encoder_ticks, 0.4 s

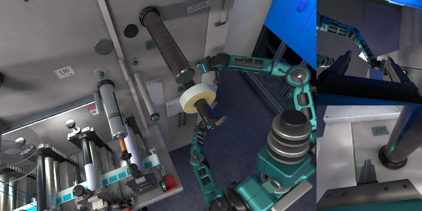R joints 129 20 -124 71 -75 56 -129, 653 -132 1225, 64 4 -77, 3 100 8, 0. L joints 51 -12 -85 26 32 98 49, 453 -131 1056, -11 -54 84, 98 -20 0, 94. Torso joints 242. Camera 78 385 2065, 50 -21 -84, -52 -85 -11
3521,2274,633,2855,1190,2684,576,0,2631,1913,1078,2342,2416,3160,2604,94,242

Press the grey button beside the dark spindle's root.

3604,2309,641,2978,1181,2716,651,40,2632,1913,1078,2341,2416,3160,2605,94,242
